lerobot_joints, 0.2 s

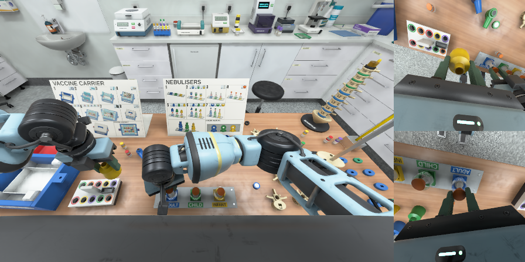R joints 88 -2 -91 102 67 -93 80, 309 100 91, -1 2 -100, -39 92 2, 28. L joints 99 69 -79 136 -94 92 74, 346 282 197, 0 -1 -100, 13 -99 1, 43. Torso joints 444. Base. Head 0 50. Camera 169 0 592, 64 0 -77, 0 -100 0
{"right_j1.pos": 88.3, "right_j2.pos": -2.0, "right_j3.pos": -91.0, "right_j4.pos": 102.0, "right_j5.pos": 66.8, "right_j6.pos": -93.4, "right_j7.pos": 80.4, "right_grip.pos": 25, "left_j1.pos": 99.4, "left_j2.pos": 69.2, "left_j3.pos": -79.0, "left_j4.pos": 136.0, "left_j5.pos": -93.5, "left_j6.pos": 92.3, "left_j7.pos": 74.0, "left_grip.pos": 39, "t1.pos": 444.4, "forward.pos": 0.0, "left.pos": 0.0, "turn_left.pos": 0.0, "pan.pos": 0.0, "tilt.pos": 50.4}

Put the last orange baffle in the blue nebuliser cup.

{"right_j1.pos": 87.3, "right_j2.pos": -2.0, "right_j3.pos": -91.9, "right_j4.pos": 101.2, "right_j5.pos": 65.6, "right_j6.pos": -92.4, "right_j7.pos": 80.0, "right_grip.pos": 22, "left_j1.pos": 99.4, "left_j2.pos": 69.2, "left_j3.pos": -79.0, "left_j4.pos": 135.9, "left_j5.pos": -93.5, "left_j6.pos": 92.2, "left_j7.pos": 74.0, "left_grip.pos": 31, "t1.pos": 444.4, "forward.pos": 0.0, "left.pos": 0.0, "turn_left.pos": 0.0, "pan.pos": 0.0, "tilt.pos": 50.3}
